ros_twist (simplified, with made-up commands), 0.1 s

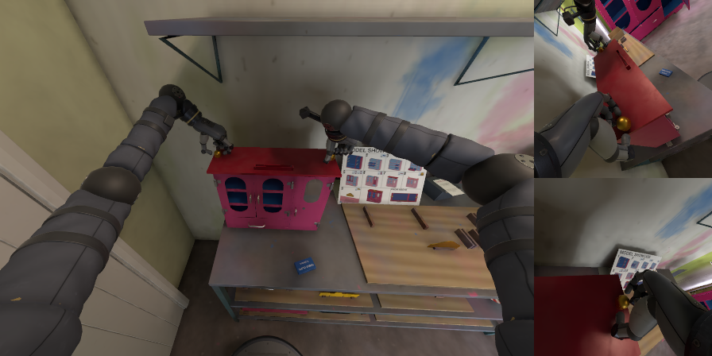R 651 -215 1189, -1 0 -100, 75 -67 0, 23, tips 16 21 106, 17 73 108, 7 43 74, -10 40 66, -21 39 59. L 663 193 1189, -1 1 -100, -1 100 1, 23, tips 16 -20 107, 16 -73 108, 6 -43 74, -10 -40 66, -22 -39 59. Base. Camera 134 2 1570, 73 2 -68, 3 -100 0

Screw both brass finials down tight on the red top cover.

right_twist: {linear: {x: 0.007, y: 0.003, z: 0.003}, angular: {x: 0.04, y: 0.01, z: 1.70}}
right_gripper: {position: 0.023}
right_thumb: {thumb_x: 0.000, thumb_y: 0.000, thumb_z: 0.000}
right_index: {index_x: 0.000, index_y: 0.000, index_z: 0.000}
right_middle: {middle_x: 0.000, middle_y: 0.000, middle_z: 0.000}
right_ring: {ring_x: 0.000, ring_y: 0.000, ring_z: 0.000}
right_little: {little_x: 0.000, little_y: 0.000, little_z: 0.000}
left_twist: {linear: {x: -0.001, y: 0.004, z: 0.005}, angular: {x: 0.02, y: 0.01, z: 1.69}}
left_gripper: {position: 0.023}
left_thumb: {thumb_x: 0.000, thumb_y: 0.000, thumb_z: 0.000}
left_index: {index_x: 0.000, index_y: 0.000, index_z: 0.000}
left_middle: {middle_x: 0.000, middle_y: 0.000, middle_z: 0.000}
left_ring: {ring_x: 0.000, ring_y: 0.000, ring_z: 0.000}
left_little: {little_x: 0.000, little_y: 0.000, little_z: 0.000}
cmd_vel: {linear: {x: 0.000, y: 0.000}, angular: {z: 0.00}}
